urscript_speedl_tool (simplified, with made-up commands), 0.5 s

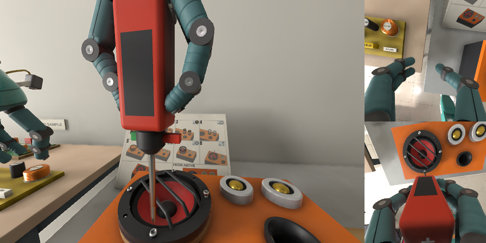R -32 -7 122, 1 100 0, 98 -1 -19, 35, tips 0 -26 145, 12 27 147, -12 27 146. L -297 91 218, -3 95 30, 100 4 -1, 40, tips 0 29 146, 12 -28 147, -12 -28 147. Base. Camera 291, 0 15 99, 100 0 0

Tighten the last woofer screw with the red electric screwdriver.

right: speedl(in_tool([0.093, 0.076, -0.025, 0.02, 0.00, 0.13]), a=5)
right: rq_move(214)
right: set_thumb([0.000, 0.000, 0.000])
right: set_index([0.000, 0.000, 0.000])
right: set_middle([0.000, 0.000, 0.000])
left: speedl(in_tool([0.000, 0.000, 0.000, 0.00, 0.00, 0.00]), a=5)
left: rq_move(174)
left: set_thumb([0.000, 0.000, 0.000])
left: set_index([0.000, 0.000, 0.000])
left: set_middle([0.000, 0.000, 0.000])
set_base([0.000, 0.000, 0.000])
